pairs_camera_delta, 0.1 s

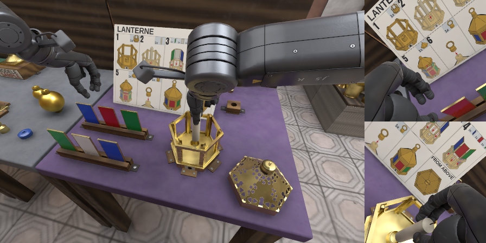R 36 -13 439, 3 71 70, 7 -70 71, 13, tips 16 32 124, 24 61 126, 5 61 126, -10 43 56, -22 42 51. L -264 -90 491, 2 72 70, -24 68 -69, 19, tips 15 -29 125, 24 -64 126, 6 -64 125, -10 -40 66, -21 -39 60. Base. Head 6 32. Camera 450, -2 -71 -70

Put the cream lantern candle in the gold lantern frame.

R: position x=-1 y=+4 z=+2 rotation rx=-0.1 ry=-0.1 rz=-0.1 grip=-13 thumb thumb_x=+2 thumb_y=+22 thumb_z=-8 index index_x=-2 index_y=-10 index_z=-3 middle middle_x=+0 middle_y=-11 middle_z=-5 ring ring_x=+0 ring_y=+0 ring_z=+0 little little_x=+1 little_y=-1 little_z=+0 | L: position x=-1 y=+0 z=-1 grip=-1 thumb thumb_x=+0 thumb_y=+0 thumb_z=+0 index index_x=+0 index_y=+0 index_z=+0 middle middle_x=+0 middle_y=+0 middle_z=+0 ring ring_x=+0 ring_y=+0 ring_z=+0 little little_x=+0 little_y=+0 little_z=+0 | base forward=+0 left=+0 turn_left=+0.0 | head pan=+0.1 tilt=+0.1
